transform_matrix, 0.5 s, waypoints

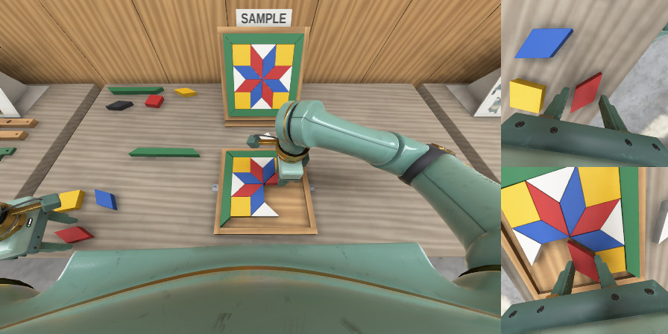R 346 -94 53, -1 1 -100, 100 -3 -1, 37. L 206 464 31, -1 0 -100, -96 -26 1, 56. Base. Camera 139 -1 485, 48 -1 -88, -2 -100 0
right matrix: 0.028 1.000 -0.009 0.346 1.000 -0.028 0.010 -0.094 0.009 -0.009 -1.000 0.053; gripper: 0.037
left matrix: 0.263 -0.965 -0.007 0.206 -0.965 -0.263 0.002 0.464 -0.004 0.006 -1.000 0.031; gripper: 0.056
base: 0.000 0.000 0.000

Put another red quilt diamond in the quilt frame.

right matrix: 0.027 1.000 -0.008 0.350 1.000 -0.027 0.010 -0.092 0.010 -0.008 -1.000 0.042; gripper: 0.027
left matrix: 0.263 -0.965 -0.007 0.206 -0.965 -0.263 0.002 0.464 -0.004 0.006 -1.000 0.027
